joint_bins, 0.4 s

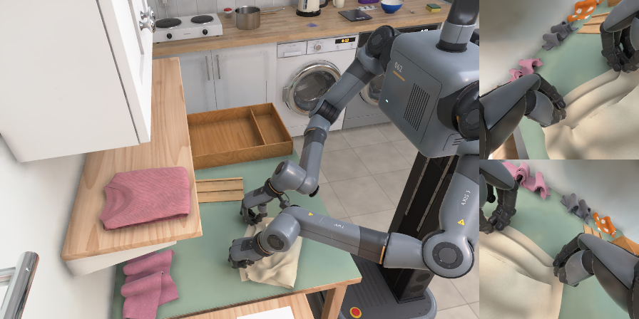R joints 32 15 -62 84 -1 -80 90, 555 16 835, 0 7 -100, 94 -34 -3, 0, tips 17 44 120, 24 57 124, 6 58 123, -13 57 121. L joints 25 38 -42 90 36 -50 23, 609 161 836, -5 -6 -100, -93 37 2, 1, tips 17 -39 123, 24 -55 124, 6 -57 123, -13 -40 66. Torso joints 736. Base. Camera 681 720 1699, -9 -76 -64, -99 16 -5

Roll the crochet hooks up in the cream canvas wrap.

128 128 128 128 128 128 128 0 128 129 128 128 126 127 128 127 128 128 127 128 128 128 128 127 129 127 127 0 129 117 123 127 134 126 128 134 126 128 128 125 128 128 128 128
